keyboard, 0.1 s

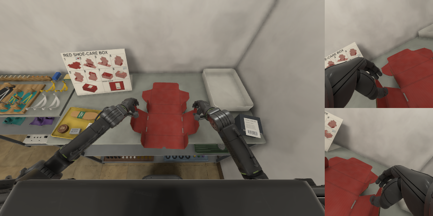R 176 542 351, -29 93 24, 12 -21 97, 30, tips 12 18 104, 18 61 105, 4 61 105, -10 61 103, -23 63 92. L -141 539 363, 27 93 23, 9 22 -97, 30, tips 12 -18 105, 18 -61 105, 3 -60 106, -10 -61 102, -23 -63 92. Base. Head 0 56. Camera 712, 0 83 56, 100 0 0

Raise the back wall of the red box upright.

R> a3 r2 w3 i1 q3 l2 L> d14 w2 e3 j2 thumb 2 0 0
